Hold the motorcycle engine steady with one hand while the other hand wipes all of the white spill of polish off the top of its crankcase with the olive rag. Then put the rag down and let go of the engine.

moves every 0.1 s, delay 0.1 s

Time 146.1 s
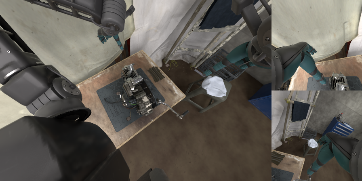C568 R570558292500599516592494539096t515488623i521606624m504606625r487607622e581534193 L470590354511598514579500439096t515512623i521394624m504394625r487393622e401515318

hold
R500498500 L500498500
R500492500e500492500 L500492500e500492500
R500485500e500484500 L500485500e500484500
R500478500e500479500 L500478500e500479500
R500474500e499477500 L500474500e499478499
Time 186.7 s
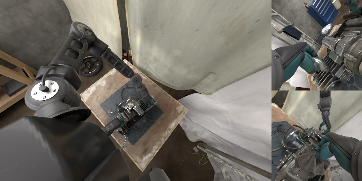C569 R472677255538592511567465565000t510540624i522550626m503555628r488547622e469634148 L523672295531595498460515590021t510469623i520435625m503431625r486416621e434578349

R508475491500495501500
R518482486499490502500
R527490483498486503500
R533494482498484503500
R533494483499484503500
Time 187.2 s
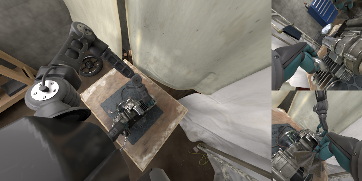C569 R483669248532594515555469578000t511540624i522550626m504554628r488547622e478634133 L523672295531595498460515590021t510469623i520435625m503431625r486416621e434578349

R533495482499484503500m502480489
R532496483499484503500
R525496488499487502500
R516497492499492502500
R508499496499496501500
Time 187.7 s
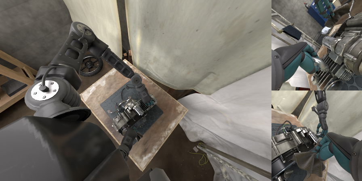C569 R497666240523595520536473589000t511540624i522550626m503554628r488547622e497632120 L523672295531595498460515590021t510469623i520435625m503431625r486416621e434578349

R504500498
R501500500500499500500
hold
hold
hold
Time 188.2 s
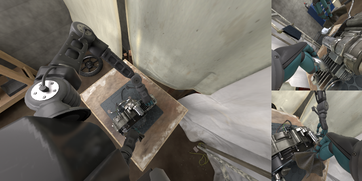C569 R498666240522595520534473590000t511540624i522550626m503554628r488547622e499632119 L523672295531595498460515590021t510469623i520435625m503431625r486416621e434578349

hold
hold
hold
R508502500499496499500
R517504499498492499500
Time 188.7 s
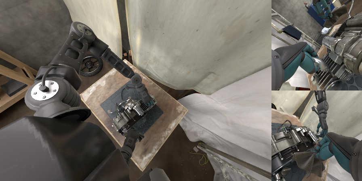C569 R499667240522595520532473591000t511540624i522550626m503554628r488547622e501632119 L523672295531595498460515590021t510469623i520435625m503431625r486416621e435578349

R529507498497488498500
R535508498497486497500
R539510498496484496500
R540512499496483496500
R540517500496483496500
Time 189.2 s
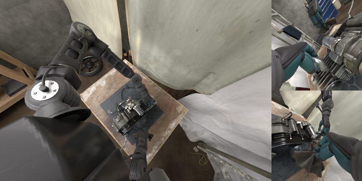C569 R517672239523595520506478597000t511540624i522550626m503554628r488547622e526630117 L523672295531595498460515590021t510469623i520435625m503431625r486416621e434578349

R540522500496483496500
R539527502496484496500
R538531503496484497500
R535535505496484497500
R535537505497485497500
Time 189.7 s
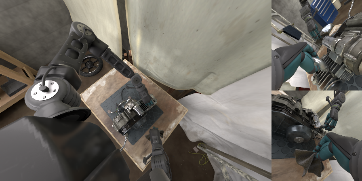C569 R538686240524595520476486596000t511540624i522550626m503553628r488547622e550622122 L523672295531595498460515590021t510469623i520435625m503431625r486416621e434578349

R533538505497486497500
R531537505497487497500
R524533505497489498500
R517529503498492499500
R509527502499496499500
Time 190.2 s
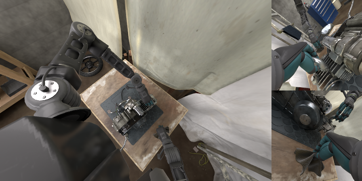C569 R553704242524595520455492589000t511540624i522551626m503553628r488547622e564618133 L523672295531595498460515590021t510469623i520435625m503431625r486416621e434578349

R503525501
R499523501499499500500
R499519500
R500511501
hold
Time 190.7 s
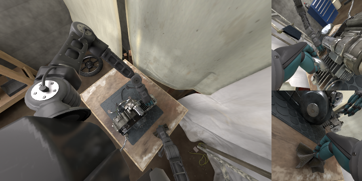C569 R554715242524595520454494588000t511540624i522551626m503553628r488547622e564621138 L523672295531595498460515590021t510469623i520435625m503431625r486416621e435578349

hold
hold
hold
hold
Rt509536480i496476487m502484491r500501500
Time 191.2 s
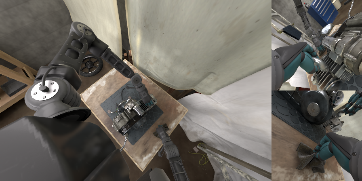C569 R554715242524595520454494588000t511540624i522551626m503553628r488547622e564621138 L523672295531595498460515590021t510469623i520435625m503431625r486416621e435578349

Rt506518492i498493497m502496495r499509500
Rt504495499i499509499m500509497r500516500
Rt503487501i499511499m498511498r500517500
Rt505484502i499516499m499511498
Rm500506500
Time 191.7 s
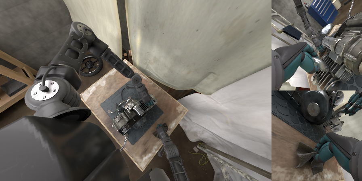C569 R554715242524595520454494588020t515529624i521563625m504565625r487565622e564621138 L523672295531595498460515590021t510469623i520435625m503431625r486416621e434578349

Rt501497500i500505500r500502500
Rt500501500i500499500
Rm500499500
hold
hold
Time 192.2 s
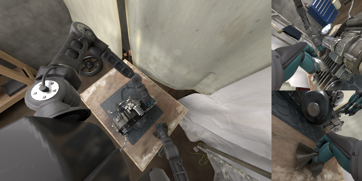C569 R554715242524595520454494588025t516527624i521567625m504567625r487567622e564621138 L523672295531595498460515590021t510469623i520435625m503431625r486416621e434578349

R499491500t499494500i500506500m500506500r500506500 Lt515471488i499519493m500510496r499505500
R499481500t499482500i500518500m500518500r500513500 Lt506490498i500507499m500503499r500502500
R499475500t500479500i500521500m500521500r500520500 Lt500501500i500499500m500499500r500499500
R499472500 Lt501503500i500497500m500497500r500497500
R497467499r500509499 Lt501505500i500495500m500496500r500495500
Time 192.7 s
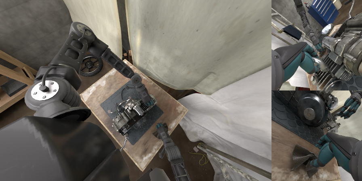C569 R554705242524595520454494588066t515507625i521587625m504587625r487586622e565618134 L523672295531595497459516590025t508471623i521433626m503429625r487414621e434579349

R496461497e507483487 Lt505519501i500483499m500485499r500484500
R495456496e508480486 Lt507534500i500472499m501476500r501479499
R495455495r500501500 Lt505526500i500479499m501471498r501485499
R496463496 Lt502511500i500490500m501489500
R496475497 L499499500m500501500r500501501
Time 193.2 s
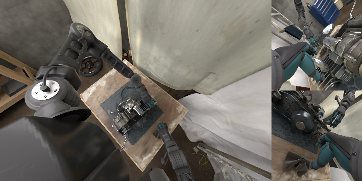C569 R551684240525595520454494589070t515504624i521589625m504589625r487590621e568609127 L523672295531595497458517589085t515502624i521405625m504399624r488393621e433579349

R498487499 L497491501m500506501r500505501
L494481501m500504500r500507501
L491471501r500508500
L488465502r500508500
L488462503
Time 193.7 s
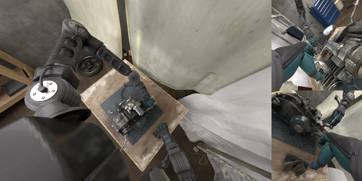C568 R551681239524595520454493589070t515504624i521589625m504589625r487590621e569607126 L519661295532595497458517589080t514501624i521405626m504406625r488403622e425574348

L488462502
L488463502
L489466502
L491472502
L494480501
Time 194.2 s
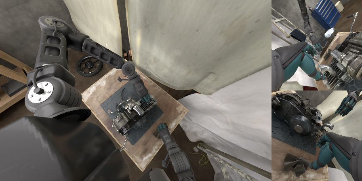C568 R551681239524595520454493588070t515504624i521589625m504589625r487590621e569607126 L513643296532595496458517589080t515501624i521405626m504406625r488405622e410570344

L497490500
hold
hold
hold
hold
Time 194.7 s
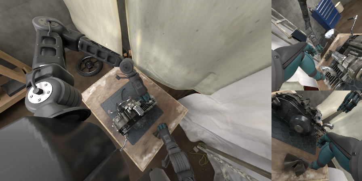C568 R551681239524595520454494589070t515504624i521589625m504589625r487590621e569607126 L512640296532595496458518589080t515501624i521405626m504406625r488405622e409569343

hold
R500499500
hold
hold
hold
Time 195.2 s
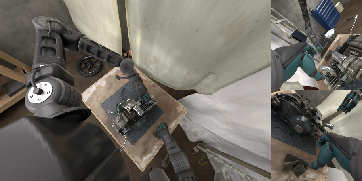C568 R551681239524595520454493588070t515504624i521589625m504589625r487590621e569607126 L512640296532595496458518589080t515501624i521405626m504406625r488405622e409569343

hold
hold
hold
hold
hold
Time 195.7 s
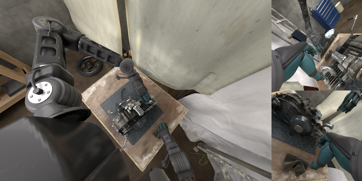C568 R551681239524595520454494589070t515504624i521589625m504589625r487590621e569607126 L512640296532595496458518589080t515501624i521405626m504406625r488405622e409569343

hold
hold
hold
hold
hold
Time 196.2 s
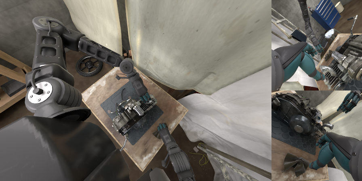C568 R551681239524595520454494589070t515504624i521589625m504589625r487590621e569607126 L512640296532595496458518589080t515501624i521405626m504406625r488405622e409569343

hold
hold
hold
hold
hold
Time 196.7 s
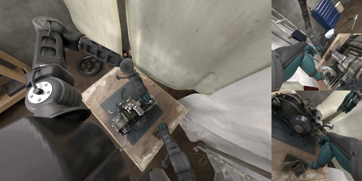C568 R551681239524595520454494589070t515504624i521589625m504589625r487590621e569607126 L512640296532595496458518589080t515501624i521405626m504406625r488405622e409569343

done
